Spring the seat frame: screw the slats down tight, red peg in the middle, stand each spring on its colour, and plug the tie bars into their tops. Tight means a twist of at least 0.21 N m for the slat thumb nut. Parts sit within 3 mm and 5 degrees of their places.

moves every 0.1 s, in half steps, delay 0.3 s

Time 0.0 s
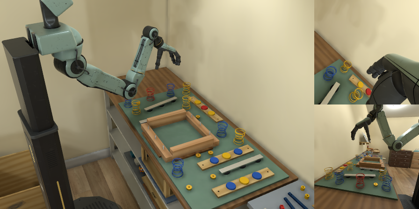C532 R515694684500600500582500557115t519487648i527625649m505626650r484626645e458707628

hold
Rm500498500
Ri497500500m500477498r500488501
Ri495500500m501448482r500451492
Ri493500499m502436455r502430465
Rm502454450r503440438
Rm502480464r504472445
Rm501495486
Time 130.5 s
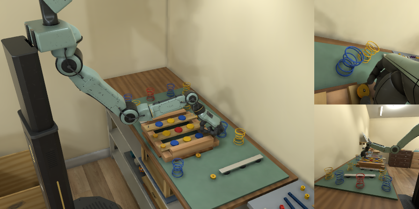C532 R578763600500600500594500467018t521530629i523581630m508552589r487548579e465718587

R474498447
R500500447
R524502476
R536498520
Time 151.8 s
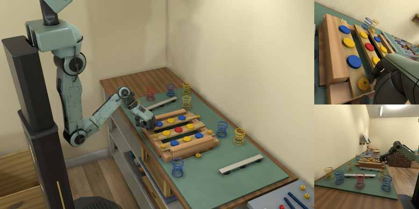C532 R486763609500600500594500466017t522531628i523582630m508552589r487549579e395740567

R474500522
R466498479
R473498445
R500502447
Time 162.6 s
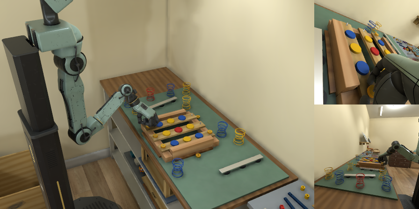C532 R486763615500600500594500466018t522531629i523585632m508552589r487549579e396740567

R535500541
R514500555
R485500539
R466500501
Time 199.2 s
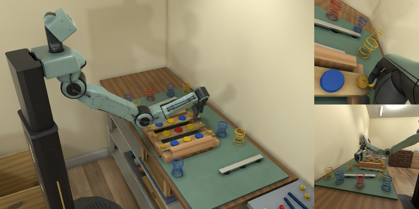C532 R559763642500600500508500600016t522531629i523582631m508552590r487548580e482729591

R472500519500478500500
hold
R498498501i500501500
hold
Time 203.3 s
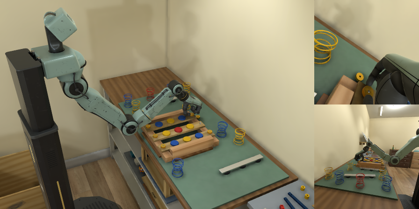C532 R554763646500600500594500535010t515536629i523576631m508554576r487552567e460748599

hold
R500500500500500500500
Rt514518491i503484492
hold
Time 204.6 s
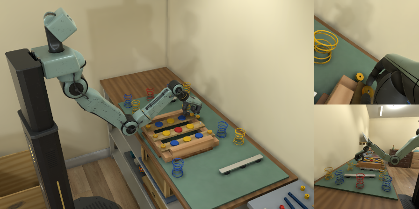C532 R554762646500600500594500534011t521535629i524576631m508554576r487552567e460748599

Rt499495501i499505500
R500500500t500495500i499507499m500499506r500498505
Rt500498500i499505499m500498509r500496508
Ri500501499m500498509r500497509
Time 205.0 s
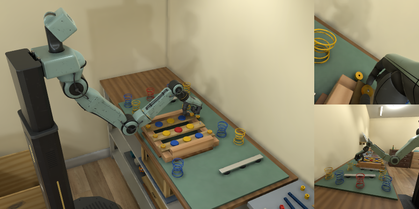C532 R554763645500600500594500533014t522533629i524578632m508554576r487552567e460748599

Rm500500507r500499507
R502498499m500500505r500500505
Ri500499500
R500500500
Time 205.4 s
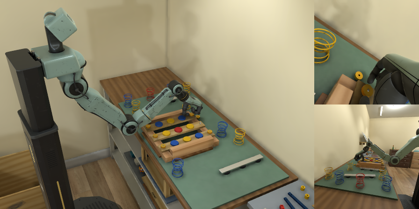C532 R555763645500600500595500533019t522530629i523583631m508552585r487548576e460748599

hold
hold
R500482500t500496500i499504500
R501466502500496500500t500494500i499506500
R509458505499488498500
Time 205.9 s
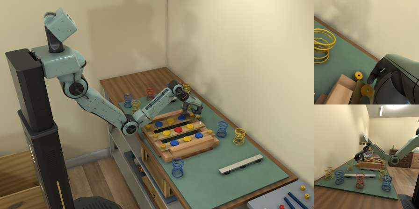C532 R555763645500600500594500533018t522530629i523582630m508552589r487548579e460748599

R517462509496478498500
R529472518496470498500i500501500
R536488523496466498500
R540496525496466498500
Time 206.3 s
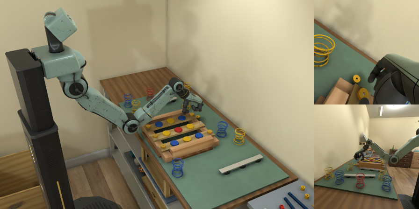C532 R556756646501600499592500539026t522525629i522588630m508552589r487548579e465744600

R540502525498466497500
R537506525499464496500
R536510523499464496500
R533512520496464495500
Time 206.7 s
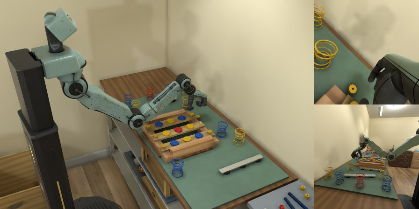C532 R564753651502600496579501561027t522524629i522588630m508552589r487548579e473736602

R526514518496464495500
R519514515499464496500
R514516512501466494500
R508516507501466494500
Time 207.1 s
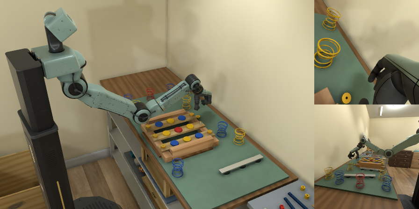C532 R572755655506600494559501580027t522524629i522588630m508552589r487548579e480727602

R500516503499464496500
R492516499498464494500
R486516498499466496500
R482516496499466496500
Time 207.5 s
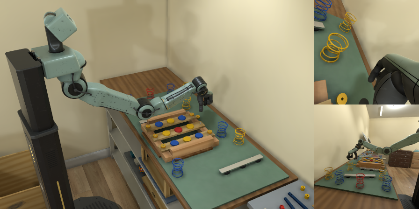C532 R574759658511599496535500593027t522524629i522588630m508552589r487548579e484722601

R479516493501464494500
R478518492502464496500
R481518492500466497500
R484520495499468496500
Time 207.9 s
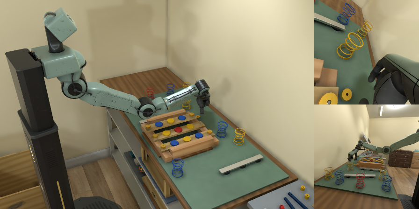C532 R571762657516599499509500600027t522524629i522588630m508552589r487548579e485722600

R488520497500470497500
R493520498500478497500
R496518498499486498500
R497512500
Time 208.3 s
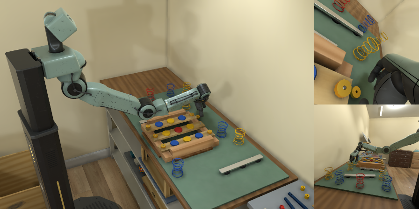C532 R567767656520598504483500598027t522524629i522588630m508552589r487548579e486720599

hold
hold
R500514500t500502500i500498500
R500528500t500505500i500495500
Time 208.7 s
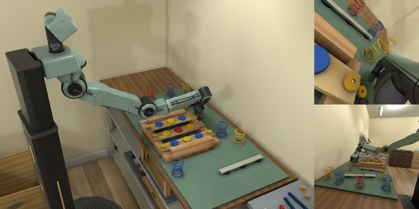C532 R567770656520598505474500596027t522524629i522588630m508552589r487548579e487719599

R500526500
R501514502t500504500i500495500
R498506501i500495500
R498502501t500502500i500495500
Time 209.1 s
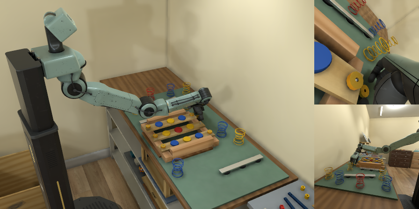C532 R567774656520598505474500597022t522527629i522585631m508552589r487548579e487719599

R500502500t500502500i500495500
Rt500503500i500495500
Rt500503500i500495500
Rt500501500i500499500
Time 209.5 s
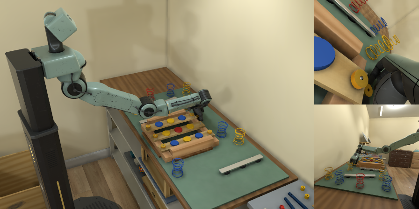C532 R567775656520598505474500597016t522531629i523579631m508552589r487548579e486719599

Rt500501499i500498499
Rt501503498i501496498m500500497r500500497
Rt501505497i501494497m500500496r500500496
Rt501504498
R500492500t500502500i501496499m500500496r500500497
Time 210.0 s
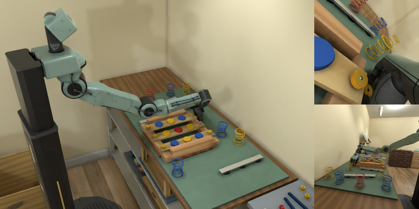C532 R567775656520598505474500597013t522533629i523577631m508552589r487548579e486719599

R499478498t499501500m500500496r500500497
R500460490500504500500m500500496r500500497
R499446476500510500500m500501497r500501498
R498440458501518502500
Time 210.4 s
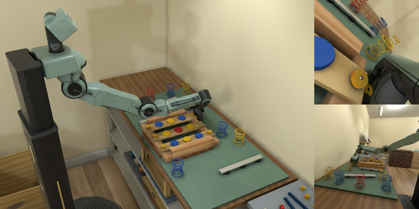C532 R567774656520598505474500597011t523534629i524576631m508552584r487548575e486719599

R499446440501526502500r500501499
R500456432500532500500t500502499i500495498r500501499
R500464429500532500500i500494498m500500498r500501498
R499470430500532500500t500503498i501494497m500500497r500501497
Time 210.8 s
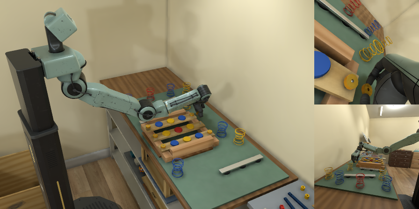C532 R567762649521598504484500599012t522534629i524577631m508553580r487549572e484726594

R499476430498532501500t500504498i501493497
R499488437498528501500m500500498r500501498
R500502447498524501500
R500516464498516501500m500501499
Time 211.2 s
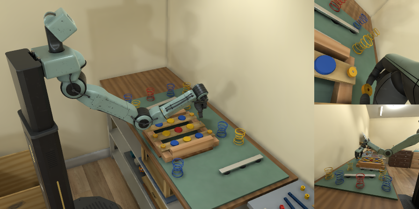C532 R567755633521598499509499600011t523534629i523576631m508553578r487551569e479733587

R499524483500508500500
R499522496t500503499r500500499
R500510500t500501499i501496498
R500502500m500499502r500499501
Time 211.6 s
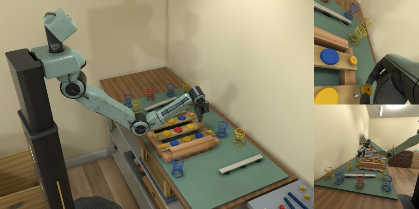C532 R566756623520598495524500597011t523534629i523576631m508554576r487551568e476738583

Rm500499503r500499503
Rt499501499m500499503
R500502500m500500502r500500502
R499506498
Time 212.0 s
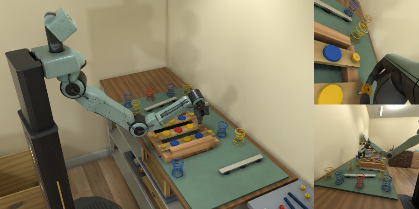C532 R566758623520598495525500597012t523534629i524576631m508554577r487551568e476738583

R499508498
R500508497
R500508500
R500508500
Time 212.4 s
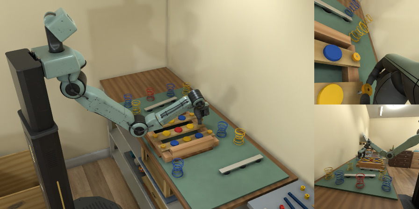C532 R566759622520598495525500597012t522534629i524576631m508553580r487551571e475739583

R500508500
R500508500
R500508500
R500508500
